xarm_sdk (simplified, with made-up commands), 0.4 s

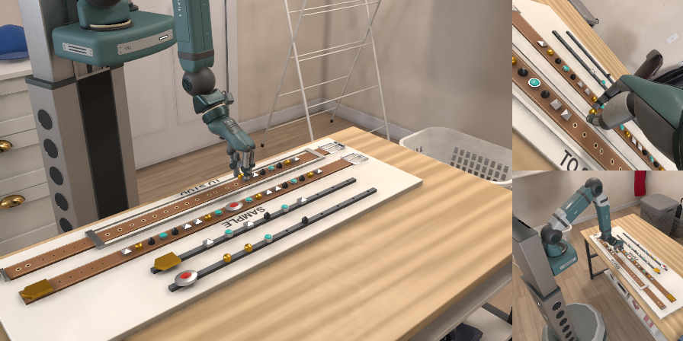R 530 -69 783, 2 0 -100, 98 -18 2, 3, tips 15 34 125, 16 61 126, 7 43 69. Base. Camera 1165 -978 1382, -48 74 -47, 84 55 0
arm.set_servo_cartesian([530.0, -69.4, 783.3, 178.9, 0.0, 79.7])
arm.set_gripper_position(28)
arm.move_thumb(15.4, 34.0, 124.5)
arm.move_index(15.9, 61.1, 125.9)
arm.move_middle(6.8, 43.3, 68.9)
base.move(0.0, 0.0, 0.0)

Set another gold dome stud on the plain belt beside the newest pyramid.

arm.set_servo_cartesian([508.3, -56.9, 760.1, 179.4, 0.1, 80.9])
arm.set_gripper_position(0)
arm.move_thumb(16.0, 39.1, 123.2)
arm.move_index(16.4, 57.2, 124.9)
arm.move_middle(6.7, 43.2, 69.2)
